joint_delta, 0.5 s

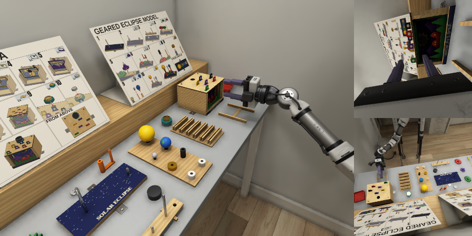R joints 105 26 -78 110 -104 37 42, 775 -236 868, 98 19 -5, -3 -10 -99, 50. Torso joints 605. Base. Camera 348 462 1260, 60 -58 -55, -71 -70 -4

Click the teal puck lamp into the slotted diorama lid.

R408590507572328574594500
